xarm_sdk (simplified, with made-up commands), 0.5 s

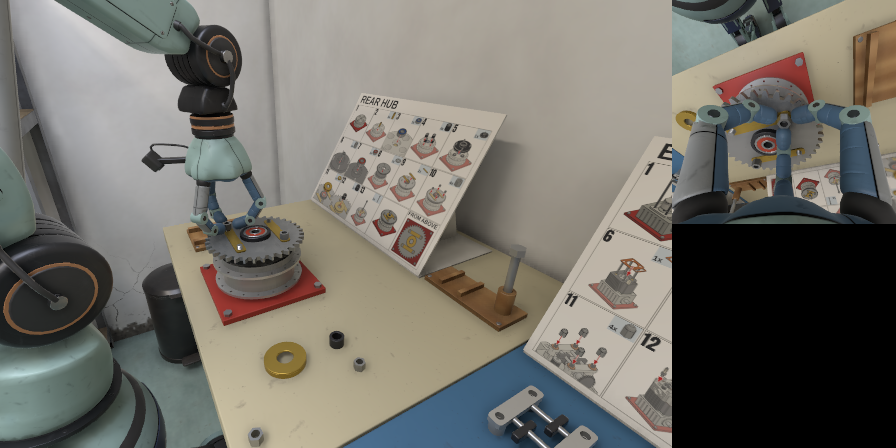R 198 68 93, 0 0 -100, 79 62 0, 18, tips 0 -17 132, 15 9 133, -15 8 133. Base. Camera 66 -462 345, 49 76 -42, 84 -54 1
arm.set_servo_cartesian([198.2, 68.5, 93.3, -179.9, 0.2, 128.1])
arm.set_gripper_position(110)
arm.move_thumb(0.0, -17.4, 132.3)
arm.move_index(14.9, 8.8, 133.0)
arm.move_middle(-14.9, 8.2, 132.6)
base.move(0.0, 0.0, 0.0)

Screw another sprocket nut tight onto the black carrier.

arm.set_servo_cartesian([198.3, 68.7, 92.2, -180.1, -0.3, 193.2])
arm.move_thumb(0.0, -17.5, 132.4)
arm.move_index(15.0, 8.8, 132.9)
arm.move_middle(-15.0, 7.6, 132.7)
base.move(-0.1, 0.0, 0.0)
